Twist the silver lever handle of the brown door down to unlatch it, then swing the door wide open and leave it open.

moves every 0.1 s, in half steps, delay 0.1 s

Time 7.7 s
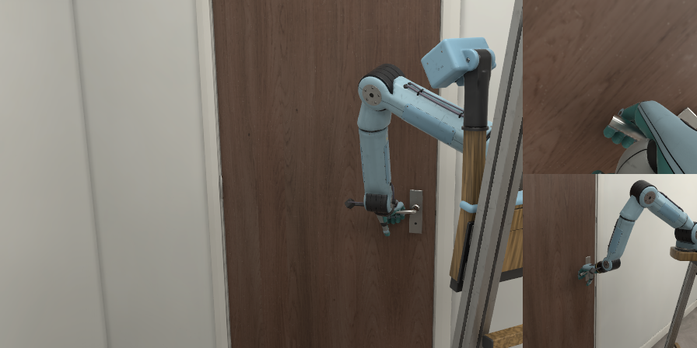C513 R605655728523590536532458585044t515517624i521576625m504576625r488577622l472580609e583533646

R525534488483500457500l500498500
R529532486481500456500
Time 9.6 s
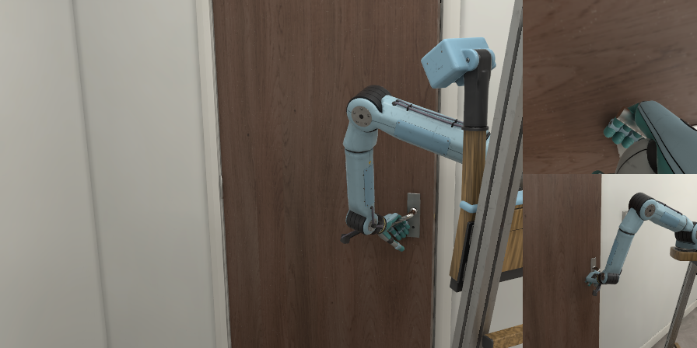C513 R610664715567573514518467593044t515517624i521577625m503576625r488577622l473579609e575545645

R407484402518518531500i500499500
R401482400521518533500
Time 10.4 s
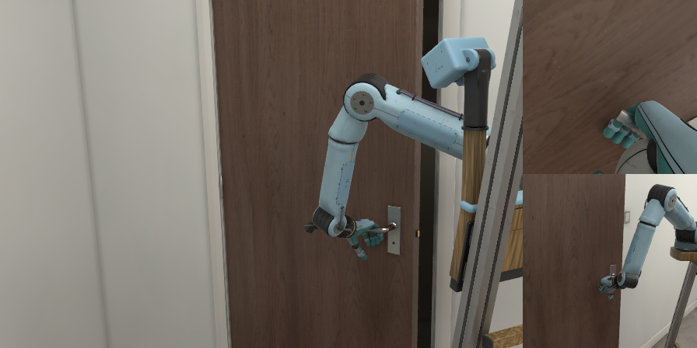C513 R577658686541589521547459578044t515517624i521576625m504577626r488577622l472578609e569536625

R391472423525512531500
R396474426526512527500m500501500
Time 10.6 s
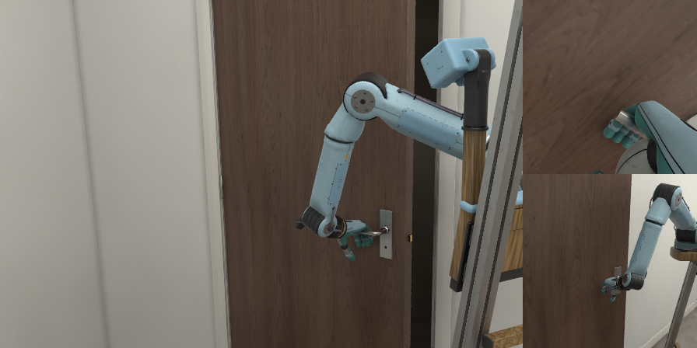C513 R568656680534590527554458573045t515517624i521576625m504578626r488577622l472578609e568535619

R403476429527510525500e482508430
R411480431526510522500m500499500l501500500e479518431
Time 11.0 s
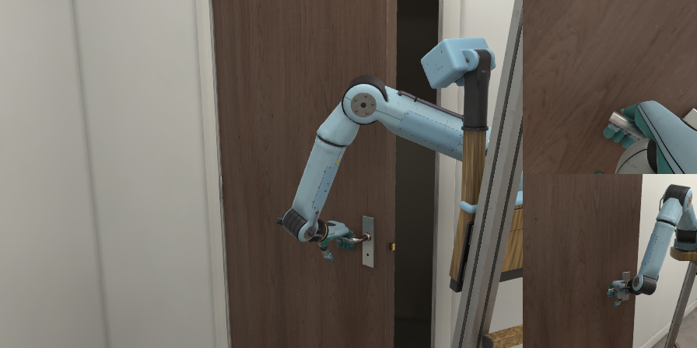C513 R552653670524589538564456563045t515517624i521576625m504578626r488577622l473578609e565536609

R428490450513506509500
R432496455507504504500m500499500
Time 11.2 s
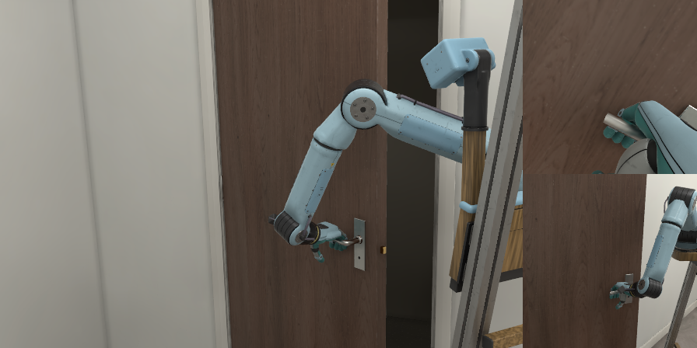C513 R545651665521588543567455559044t515517624i521576625m504577625r488577622l473578609e564538604

R437498461504504501500
R441496466
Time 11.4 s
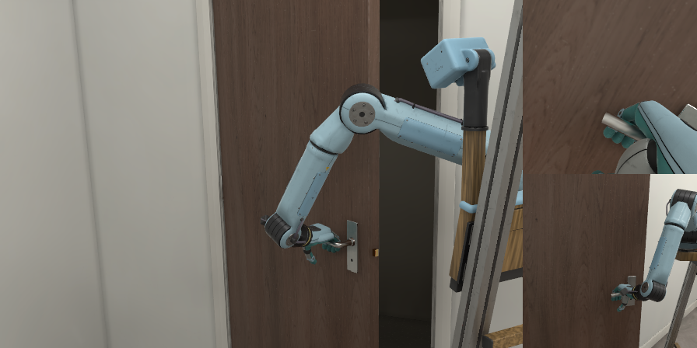C513 R540651662521587544568455558044t515517624i521576625m504577625r488577622l473579609e562540602

R447494472
R448480473500502500500
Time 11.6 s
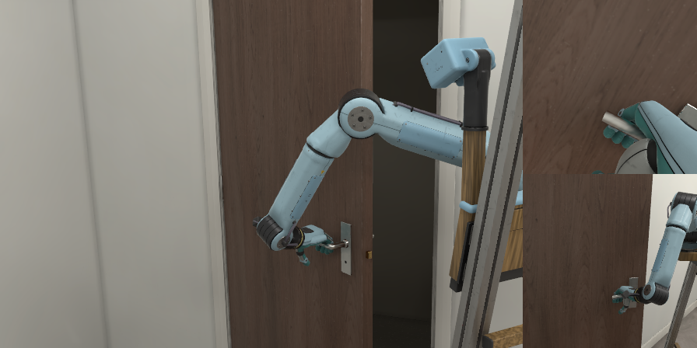C513 R535651659521587544569454557044t515517624i521576625m504576625r488577622l473579609e561543600

R450456474500504500500
R452430475500504500500e504486486
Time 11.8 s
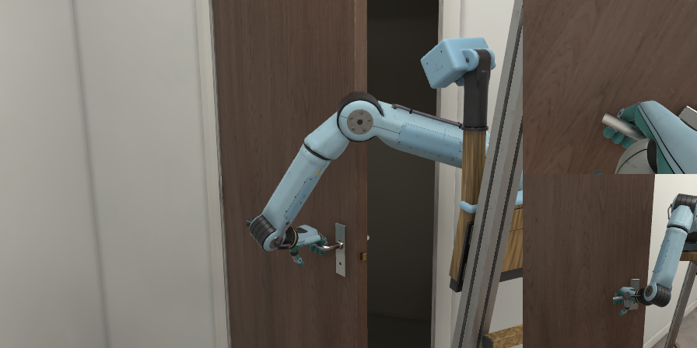C513 R530650657522587544569454556044t515517624i521576625m504576625r488577622l473579609e560545600

R455408477500504500500e510470485
R462404482e512466486
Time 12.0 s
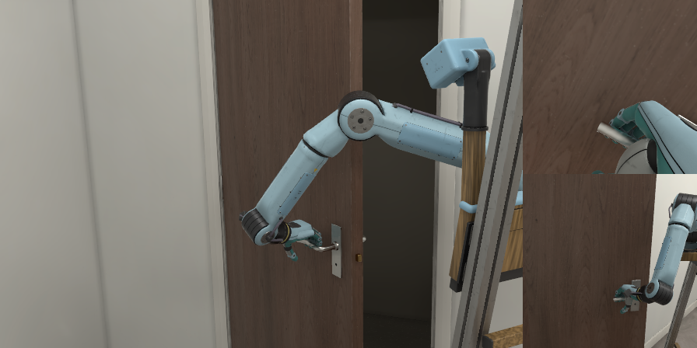C513 R526644655522587544570454555044t515517624i521576625m504576625r488577622l473579609e560544599

R471412486500502500500
R484438492
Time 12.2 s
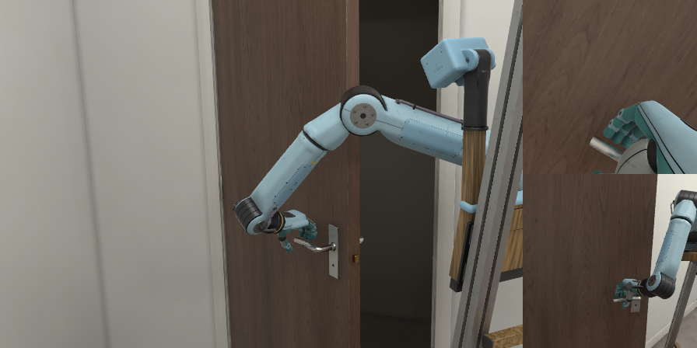C513 R523636654523587544570454555044t515517624i521576625m504576625r488577622l473579609e562541598

R493464496
hold
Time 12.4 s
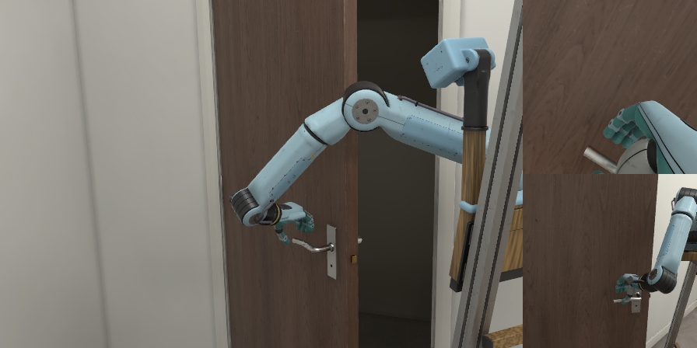C513 R522631653523587544570454555044t515517624i521576625m504576625r488577622l473579609e563538597

hold
R503496499
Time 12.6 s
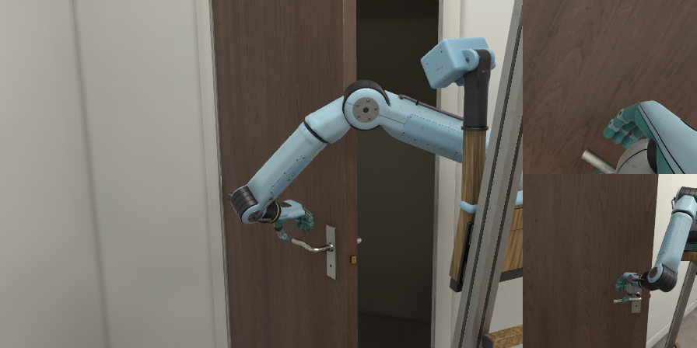C513 R521630653523587544570454555044t515517624i521576625m504576625r488577622l473579609e563538597

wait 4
R504496501
hold
hold
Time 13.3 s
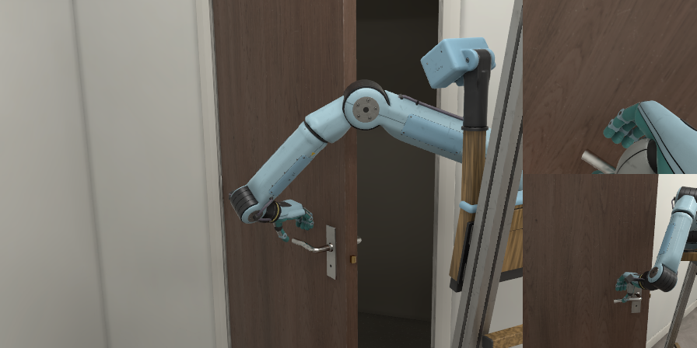C513 R522630653523587544570454555044t515517624i521576625m504576625r488577622l473579609e563537597

R503498499
hold
hold
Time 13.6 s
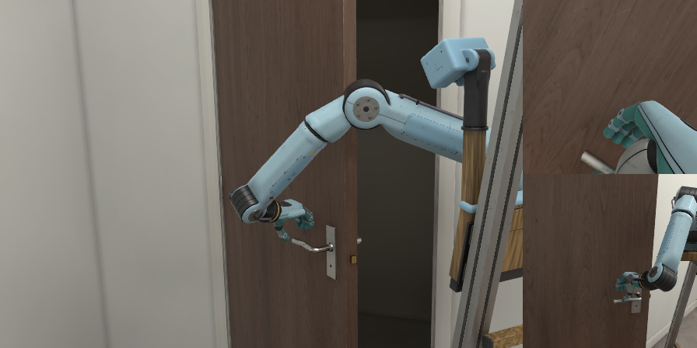C513 R522630653523587544570454555044t515517624i521576625m504576625r488577622l473579609e563537597

R509492461492498497500
R516484422486494496500
R528478386478492493500
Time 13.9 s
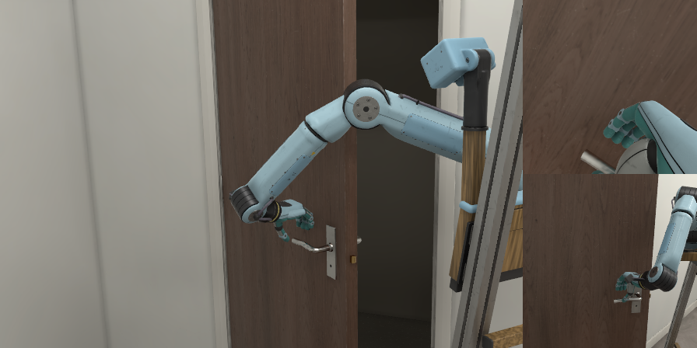C513 R522630652523587543570454555044t515517624i521576625m504576625r488577622l473579609e563537597

R539476372474488492500e535436458
R554474368472488491500e543428457
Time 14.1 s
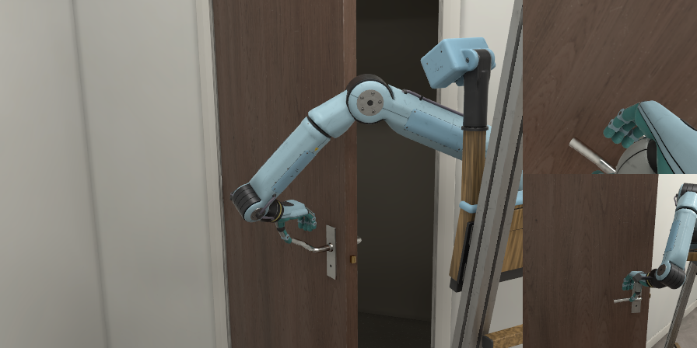C513 R523629644524589539568456559044t515517624i521576625m504576625r488577622l473579609e565533595

R567474370472486491500
R584474378474484492500
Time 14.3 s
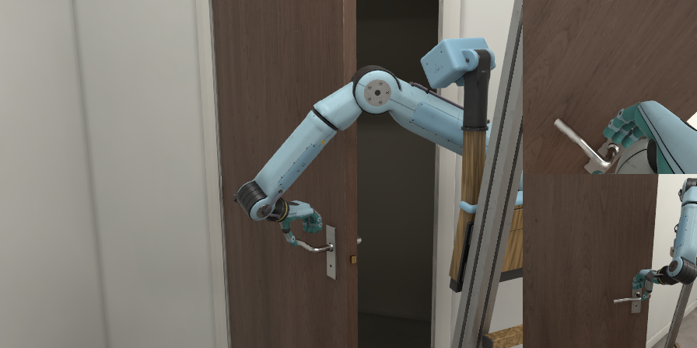C513 R527627633524591533565459564044t515517624i521576625m504576625r488577622l473579609e568527591

R596472391474482492500
R614470408476480493500
